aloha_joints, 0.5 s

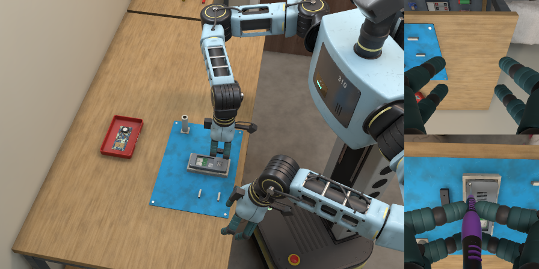R joints 83 27 -86 107 -97 92 -162, 412 -37 79, 2 1 -100, 46 89 2, 3, tips 18 -10 107, 19 9 108, -19 5 109, -19 -5 109. L joints 124 67 -116 118 97 -70 -70, 479 233 178, 31 -17 -94, 49 87 0, 58, tips 19 37 131, 19 -36 131, -19 -37 131, -19 36 131. Torso joints 653. Base. Camera 707 680 1135, -19 -59 -79, -95 31 0
[2.165, 1.167, -2.019, 2.064, 1.690, -1.222, -1.214, 0.52, 0.019, 0.037, 0.131, 0.019, -0.036, 0.131, -0.019, -0.037, 0.131, -0.019, 0.036, 0.131, 1.453, 0.467, -1.507, 1.874, -1.688, 1.600, -2.835, 0.03, 0.018, -0.010, 0.107, 0.019, 0.009, 0.108, -0.019, 0.005, 0.109, -0.019, -0.005, 0.109, 0.653, 0.000, 0.000, 0.000]

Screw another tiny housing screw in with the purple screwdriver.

[2.164, 1.165, -2.020, 2.062, 1.691, -1.221, -1.215, 0.52, 0.019, 0.037, 0.132, 0.019, -0.037, 0.131, -0.019, -0.037, 0.131, -0.019, 0.037, 0.131, 1.445, 0.467, -1.514, 1.870, -1.697, 1.592, -2.838, 0.00, 0.017, 0.000, 0.099, 0.027, -0.006, 0.094, -0.019, -0.013, 0.092, -0.019, 0.013, 0.092, 0.653, 0.000, 0.000, 0.000]
